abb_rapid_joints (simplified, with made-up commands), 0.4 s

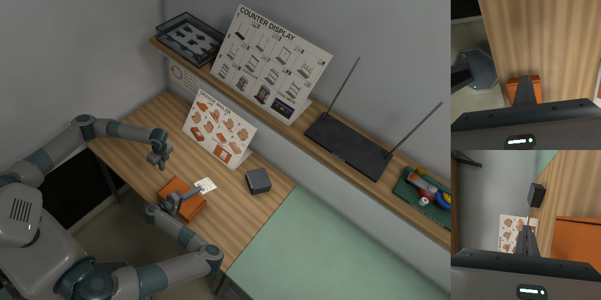R joints 62 27 -103 114 -21 -102 14, 671 -125 973, 96 -18 -19, -19 3 -98, 0. L joints 74 24 -77 91 75 -97 -24, 636 95 968, 0 0 -100, 100 2 0, 0. Torso joints 792. Base. Camera 143 -548 2308, 49 29 -82, 64 -76 11
T_ROB_R: MoveAbsJ [61.6,26.9,-103.3,114.4,-20.6,-102.0,14.4], v10, fine, tool0;
T_ROB_R: g_MoveTo 0.1;
T_ROB_L: MoveAbsJ [73.6,24.0,-76.8,91.3,75.1,-96.6,-24.3], v10, fine, tool0;
T_ROB_L: g_MoveTo 0.0;
Set_torso [791.6];
Set_base [0.0,0.0,0.0];

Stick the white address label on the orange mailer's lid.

T_ROB_R: MoveAbsJ [55.3,26.7,-111.5,121.9,-33.8,-103.3,13.7], v300, fine, tool0;
T_ROB_R: g_MoveTo 0.0;
T_ROB_L: MoveAbsJ [73.7,24.0,-76.8,91.3,75.1,-96.6,-24.3], v10, fine, tool0;
